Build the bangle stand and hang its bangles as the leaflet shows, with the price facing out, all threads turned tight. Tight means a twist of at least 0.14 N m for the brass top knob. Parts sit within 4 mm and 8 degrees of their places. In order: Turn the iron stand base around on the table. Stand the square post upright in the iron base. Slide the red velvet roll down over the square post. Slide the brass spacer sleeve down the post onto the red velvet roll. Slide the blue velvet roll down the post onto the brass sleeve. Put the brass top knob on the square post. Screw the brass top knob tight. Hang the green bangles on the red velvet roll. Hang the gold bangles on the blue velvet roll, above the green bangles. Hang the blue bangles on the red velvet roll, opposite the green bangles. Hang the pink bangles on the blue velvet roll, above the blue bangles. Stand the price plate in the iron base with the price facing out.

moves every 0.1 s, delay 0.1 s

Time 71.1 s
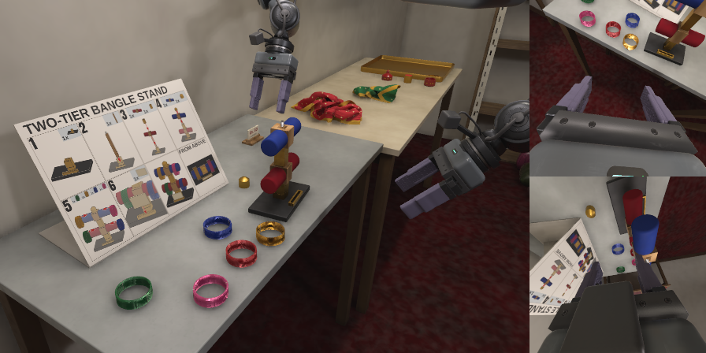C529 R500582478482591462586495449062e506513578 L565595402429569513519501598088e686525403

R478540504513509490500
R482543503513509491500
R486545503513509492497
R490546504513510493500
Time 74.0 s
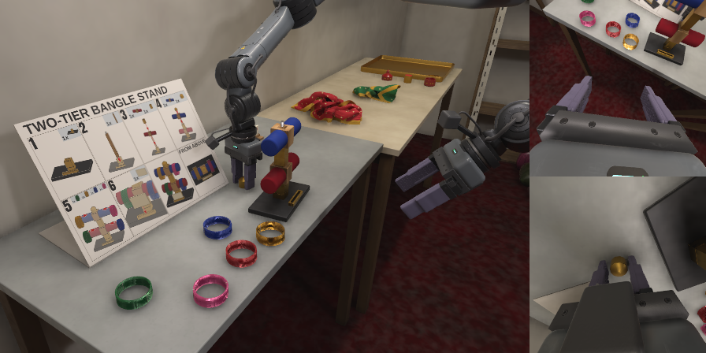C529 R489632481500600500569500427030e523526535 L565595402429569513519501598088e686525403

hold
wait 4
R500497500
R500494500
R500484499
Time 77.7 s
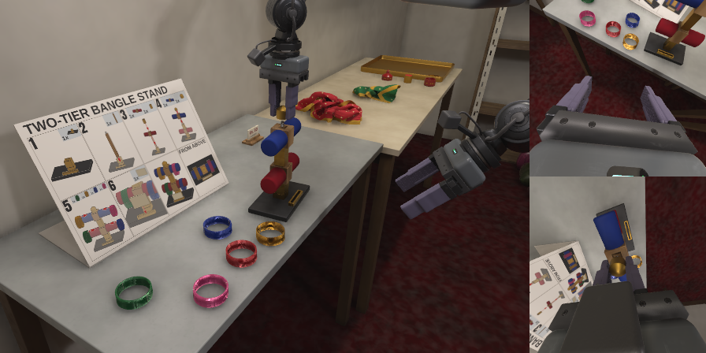C529 R513578462500600500585500447029e513478529 L565595402429569513519501598088e686525403

hold
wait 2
R501500500
R501502500
R500503500
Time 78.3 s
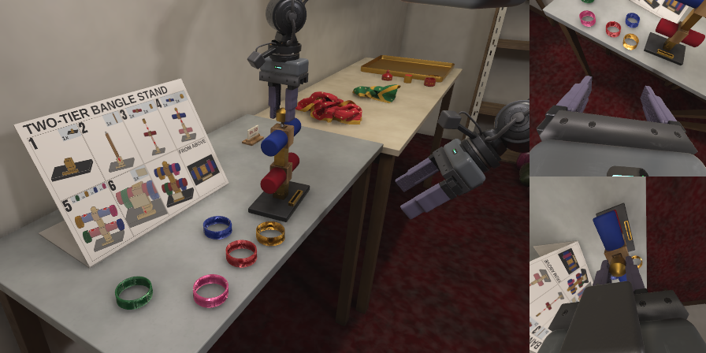C529 R513578462500600500585500447029e513479529 L565595402429569513519501598088e686525403

R500504500
R500504500
R500505500
R500505499
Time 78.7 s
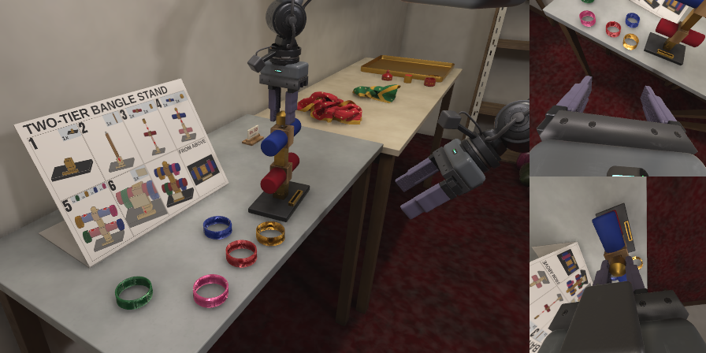C529 R513580462500600500585500447029e513480529 L565595402429569513519501598088e686525403

R500505500
R500504500
R500500500
hold
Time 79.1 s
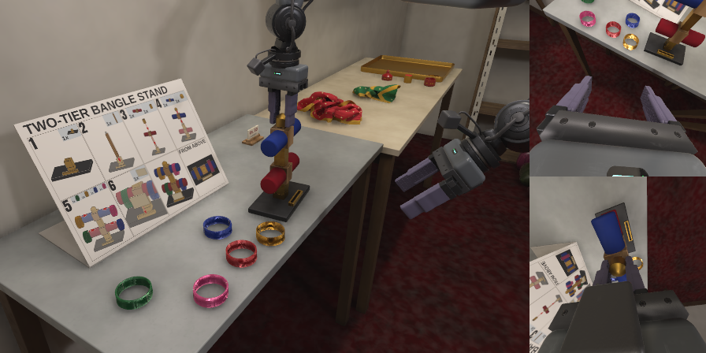C529 R513581461500600500585500447029e514480528 L565595402429569513519501598088e686525403

hold
hold
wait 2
R501500500500504500500
R501500500500522500500
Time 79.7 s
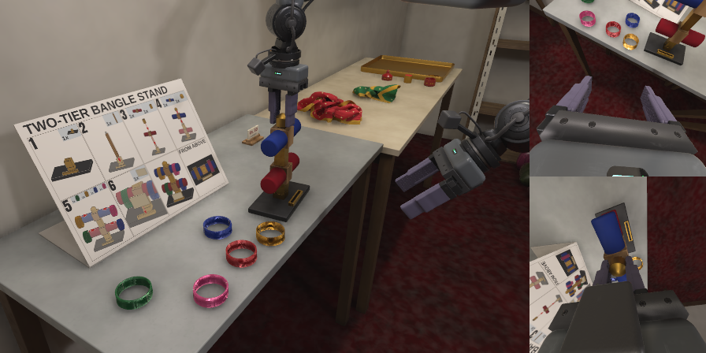C529 R513581461500600500584500445029e514481528 L565595402429569513519501598088e686525403

R501500500500542499500
R500500500500551499500e498513504
R500500500500553499500e499505502
R500500500499553500500e498498501
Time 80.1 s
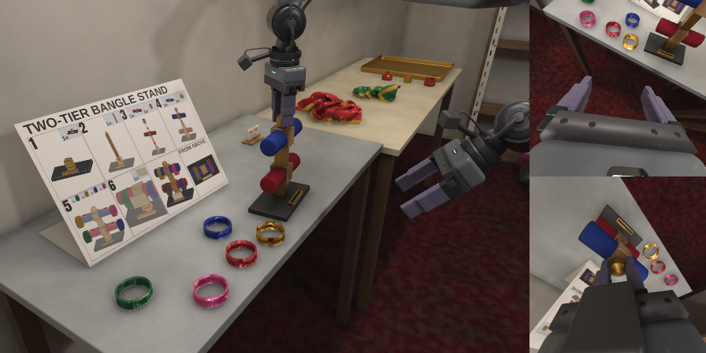C529 R513581462500600500526500404029e513485530 L565595402429569513519501598088e686525403

R500500499499553500500e499500502
R500500499499553499500e498501502
R500500499499552499500e498501502
R500500499499552500500e498500501
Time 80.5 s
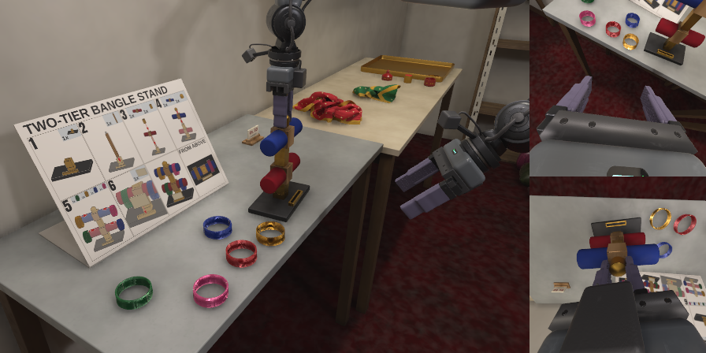C529 R513581462501600500448500414029e513485530 L565595402429569513519501598088e686525403

R500501499500553500500e501499500
R499501499500553500500e500501499
R500501500499553500500e499500501 Le500500500
R500501500499553500500e498500502
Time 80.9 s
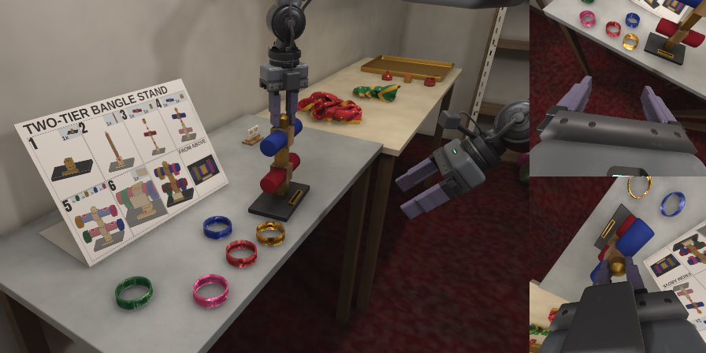C529 R513581462500600499402500479029e513484530 L565595402429569513519501598088e686525403

R499501500500553500500e500502500 Le500500500
R499501500500553500500e500501500
R500501500500553500500e499502499
R500501500500553500500
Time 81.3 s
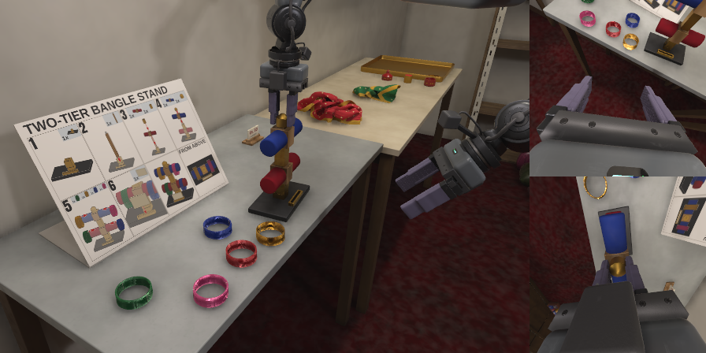C529 R513581462500600500418500557029e513485530 L565595402429569513519501598088e686525403

R500501500500549500510
R500501500500530500509
R500501500500510500500
hold
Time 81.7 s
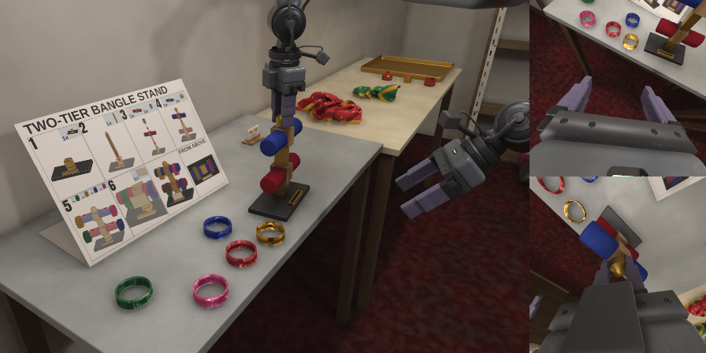C529 R513581462500600500453500588030e513489531 L565595402429569513519501598088e686525403

hold
hold
R500500500500496500500
R500500500500477500500e501490499
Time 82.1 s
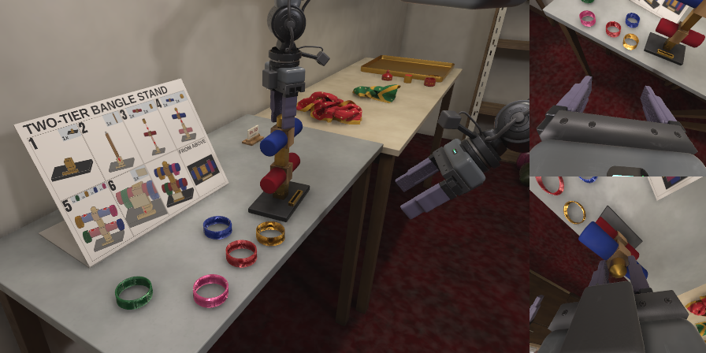C529 R513582462500600500451500587038e512489531 L565595402429569513519501598088e686525403

R500500499500458500500
R500499499500450500500
R501500500500448500500
R500500500500448500500e502483496
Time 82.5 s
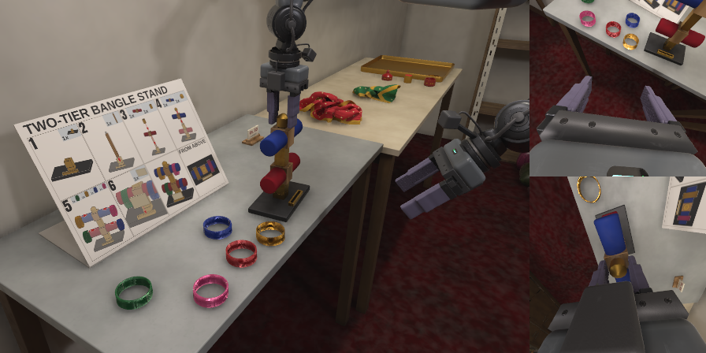C529 R513582461500600500406500533038e513483529 L565595402429569513519501598088e686525403

R500500500500448500500
R500499500500448500500
R500500500500448500500
R500500500500448500500e505484495
